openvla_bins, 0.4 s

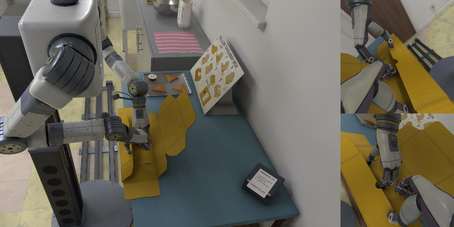R -146 148 1176, -7 74 67, 77 -38 50, 52, tips 16 14 124, 21 80 125, 4 80 125, -12 81 122, -27 83 109. L -155 103 1285, -7 75 66, -17 -66 73, 85, tips 16 4 124, 21 -94 126, 3 -98 125, -13 -97 121, -27 -96 107. Base. Camera 1761, 8 -74 -67

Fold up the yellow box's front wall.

124 127 125 128 128 128 142 127 121 129 128 134 128 128 133 128 128 134 128 128 132 128 128 128 128 128 128 128 185 128 130 128 128 127 128 128 128 128 128 128 128 128 128 128 128 128 128
